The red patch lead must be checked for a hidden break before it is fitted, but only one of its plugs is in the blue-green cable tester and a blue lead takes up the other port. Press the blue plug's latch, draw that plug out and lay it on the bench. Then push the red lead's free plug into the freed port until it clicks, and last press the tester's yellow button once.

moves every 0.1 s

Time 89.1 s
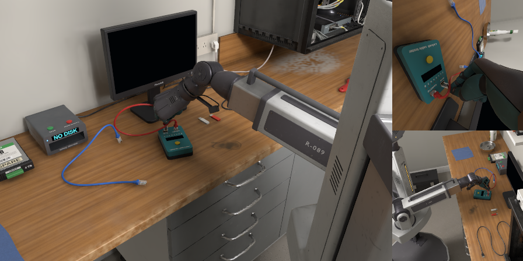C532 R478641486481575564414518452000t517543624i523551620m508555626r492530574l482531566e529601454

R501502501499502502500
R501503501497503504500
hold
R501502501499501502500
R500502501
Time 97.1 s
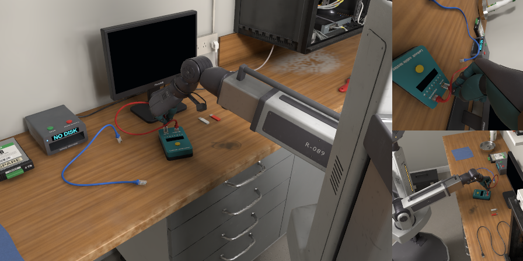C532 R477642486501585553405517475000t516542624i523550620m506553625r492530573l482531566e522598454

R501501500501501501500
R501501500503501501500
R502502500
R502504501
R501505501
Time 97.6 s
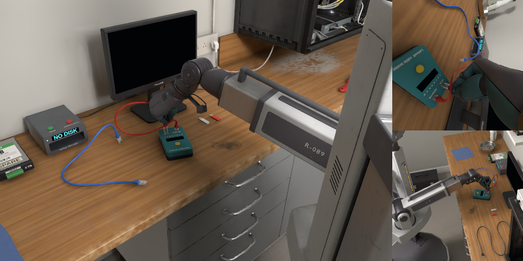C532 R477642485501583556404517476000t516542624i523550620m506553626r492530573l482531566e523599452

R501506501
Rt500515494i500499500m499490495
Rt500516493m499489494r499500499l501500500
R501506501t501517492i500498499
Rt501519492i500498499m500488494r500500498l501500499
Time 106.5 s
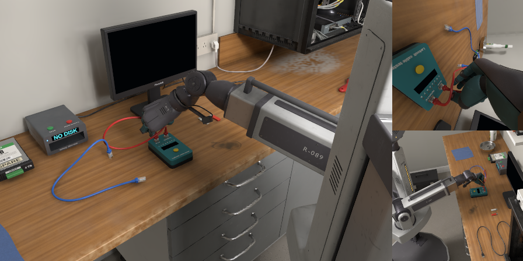C532 R470641471472574561419516444014t516533622i523562623m506562622r492531578l482532570e526603444

R503483498t500493501i500506501m500506501
R503483496t499497500i500503500m500501500
R505482492t500496500i500506500m500504500l500500501
R506481489t500496500i500507499m500505500
R510481483498499501500i500505499
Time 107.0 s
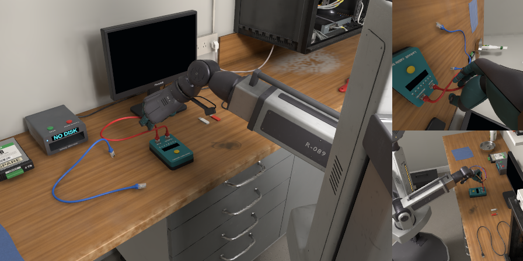C532 R472632467471574561419515444028t515527622i523570623m506569623r492531579l482532571e527596441

R513481477496499502500i500501500
R516481471492499504500
R517482469488498505500
R513489480490498504500
R506496493
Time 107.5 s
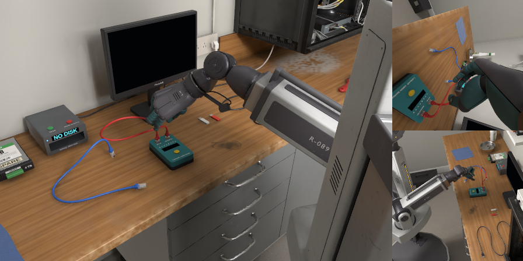C532 R479625453465579550420502440030t515526622i523570623m506570623r492531579l482532571e536590434

hold
hold
Rt503501500i501503500
Rt525513499i501516500m500511502r499501503
Rt546532488i503546489m500535501r497517525l498504511
Rt548550472i502557478m499562488r491566538l487533531
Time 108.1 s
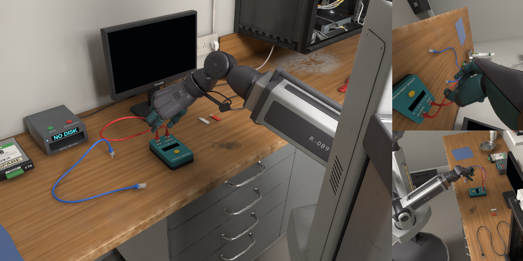C532 R478625453465580549420502440035t540537621i525589622m506583625r491534586l481533573e536590435

Rt525559459i501547474m498560479r492595520l480570523
Rt495552461i500524482m498545473r495586494l481578500
Rt486531476i500510491l488553485
Rt493511490i499502498m500505496l495520487
Rt497496504i495484514m499486512r500502497l496506494
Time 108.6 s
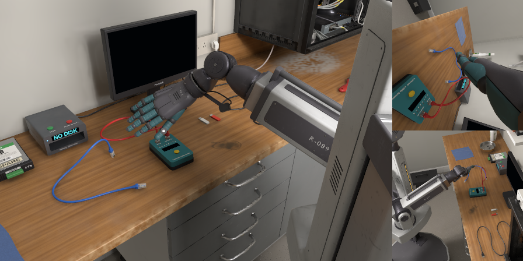C532 R478625453465580549420502440026t559602575i526636597m504648599r483634601l460614588e536590435

Rt495481511i491453526m499440525r501468516l499489508
Rt484467513i493426522m500409506r504421510l508455516
Rt473457503i496435509m502412479r507409487l518429501
Rt470461494m503445465r507432467l520431475
Rt480474495r504470471l508460474
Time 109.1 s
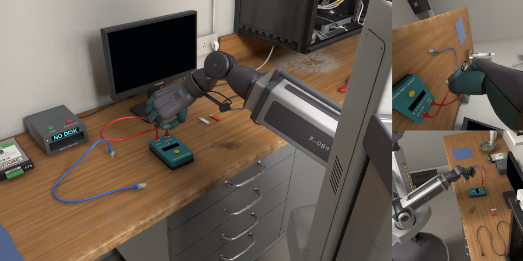C532 R478625454465580549420502440000t533559585i517558621m505544599r489542598l473547593e536590435

Rt489487496i500495499m501493489l506485479
Rt496496498i500497499m500497495r501496492l504497492
R502502502498500501500t498498498i501496499r501497493l502498495
R505507504493499503500i501496499m500499498
R508512506488498505500t499499499l501500499
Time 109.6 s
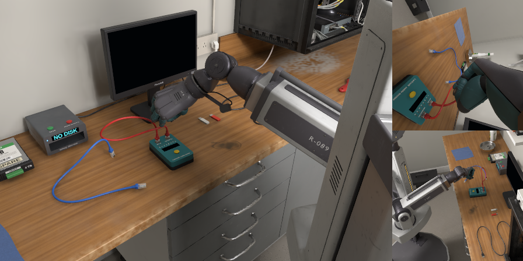C532 R479625454464580548420500440000t522546580i518552620m506537588r491531579l480532572e538592436

R510516508485497507500r500500499
R510518509484497508500
R511520509483497508500
R511519508483497507500
R511519509482497507500
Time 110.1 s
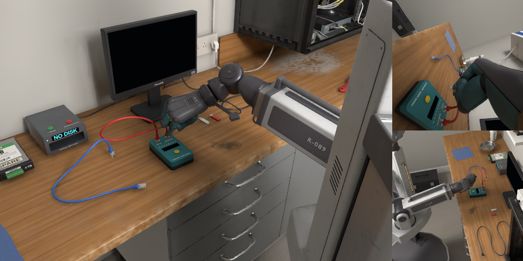C532 R484636457451585520425471440000t522545580i518550619m506537588r491531578l481532571e545604449

R510519509483497507500
R509518508485497507500
R508518506489498505500
R505519504494499503500
R502518502
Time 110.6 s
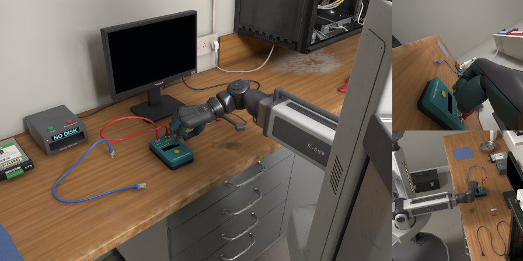C532 R487645459442581499432450446000t522545580i518550619m506537588r491531578l481532571e550618459

R501515501499500500500
R501512501
R501509501
R501506501
R501503500
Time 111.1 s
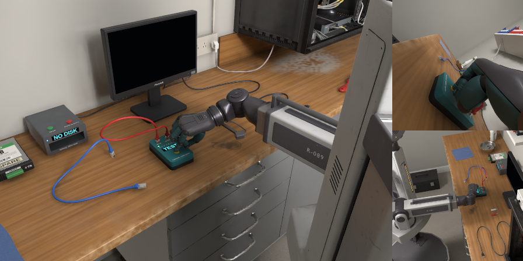C532 R487651459441581498432450447000t522545580i518550619m506537588r491531578l481532571e550623459

hold
Ri500499500
hold
R501495501
R501482501
R502469502
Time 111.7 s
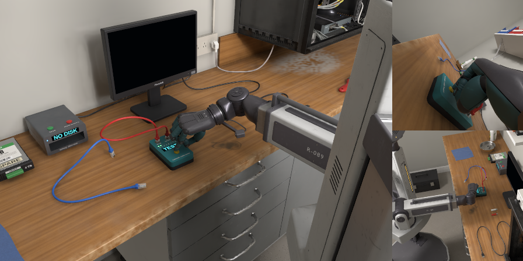C532 R487650459442581498432450447000t522545580i518550619m506537588r491531578l481532571e550621459

R505459503
R509455506
R513455508
R514459508
R512466507
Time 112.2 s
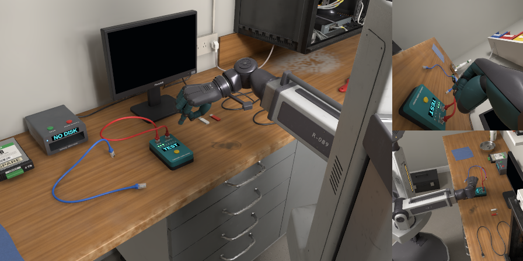C532 R492627462442581499432450447000t522545580i518550619m506537588r491531578l481532571e553603461

R508477505
R504489503
hold
hold
hold
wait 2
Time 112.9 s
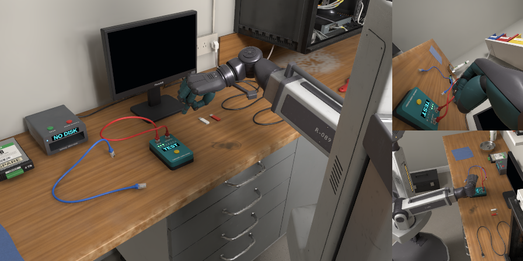C532 R494621463442581498432450447000t522545580i518550619m506537588r491531578l481532571e555599462

hold
hold
hold
hold
hold
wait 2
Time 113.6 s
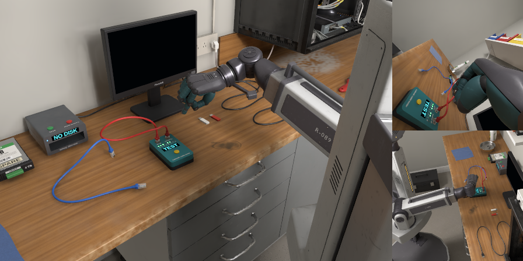C532 R494621463442581498432450447000t522545580i518550619m506537588r491531578l481532571e555599462

hold
hold
hold
hold
hold
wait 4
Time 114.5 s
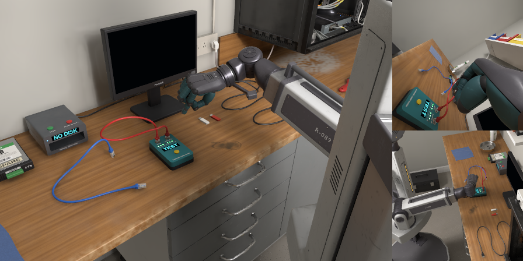C532 R494621463442581498432450447000t522545580i518550619m506537588r491531578l481532571e555599462

hold
hold
hold
hold
hold
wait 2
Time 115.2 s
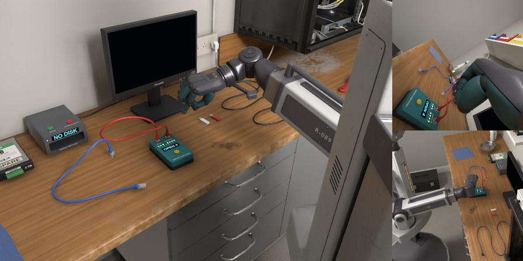C532 R494621463442581498432450447000t522545580i518550619m506537588r491531578l481532571e555599462

hold
hold
hold
hold
hold
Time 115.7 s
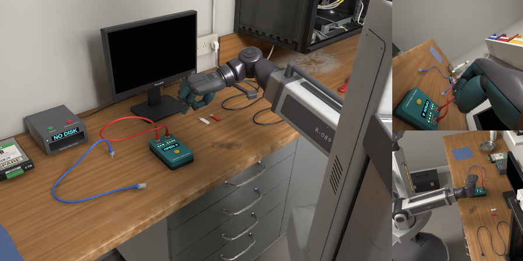C532 R494621463442581498432450447000t522545580i518550619m506537588r491531578l481532571e555599462

hold
hold
hold
hold
hold
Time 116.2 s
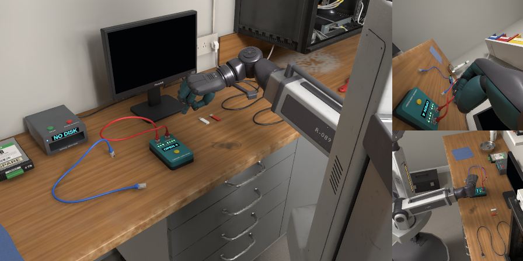C532 R494621463442581498432450447000t522545580i518550619m506537588r491531578l481532571e555599462

done
